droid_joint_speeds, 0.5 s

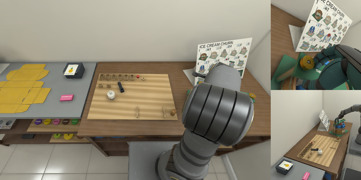R joints -61 11 -95 121 14 24 -2, 428 -214 1046, 0 0 -100, 77 -64 0, 37, tips 13 16 104, 21 68 105, 6 65 106. Torso joints 577. Base. Head 0 52. Camera 16 158 1543, 61 0 -79, 0 -100 0

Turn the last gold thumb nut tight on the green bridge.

[0.33, 0.31, 0.45, -0.23, 0.27, 0.08, 0.05, 0.58, 0.000, 0.000, 0.000, 0.000, 0.000, 0.000, -0.002, 0.000, 0.000, 0.001, -0.001, 0.000, 0.000, 0.00, 0.00]
